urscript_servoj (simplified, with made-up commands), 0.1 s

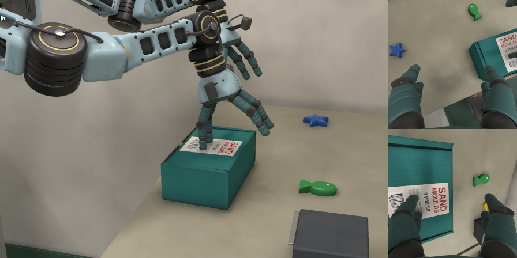R joints 67 0 -76 65 44 -84 66, 572 46 895, 36 -2 -93, 93 -6 36, 112, tips 19 -69 130, 19 66 131, -19 66 131, -19 -69 130. L joints 30 50 -26 110 55 -86 100, 526 259 941, 39 -17 -91, -40 -92 0, 112, tips 19 66 131, 19 -66 131, -19 -66 131, -19 66 131. Torso joints 712. Base. Camera 787 -1004 1346, -26 89 -38, 96 27 -1
right: servoj([1.1714, -0.0061, -1.3192, 1.1357, 0.7660, -1.4620, 1.1527])
right: rq_move(0)
right: set_thumb([0.019, -0.069, 0.130])
right: set_index([0.019, 0.066, 0.131])
right: set_middle([-0.019, 0.066, 0.131])
right: set_ring([-0.019, -0.069, 0.130])
left: servoj([0.5198, 0.8682, -0.4497, 1.9240, 0.9661, -1.4923, 1.7497])
left: rq_move(0)
left: set_thumb([0.019, 0.066, 0.131])
left: set_index([0.019, -0.066, 0.131])
left: set_middle([-0.019, -0.066, 0.131])
left: set_ring([-0.019, 0.066, 0.131])
set_torso([0.712])
set_base([0.000, 0.000, 0.0000])

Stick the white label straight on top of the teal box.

right: servoj([1.2081, -0.0899, -1.3012, 0.9013, 0.7698, -1.3657, 1.0389])
right: rq_move(18)
right: set_thumb([0.019, -0.063, 0.132])
right: set_ring([-0.019, -0.065, 0.132])
left: servoj([0.5222, 0.8666, -0.4504, 1.9211, 0.9665, -1.4929, 1.7482])
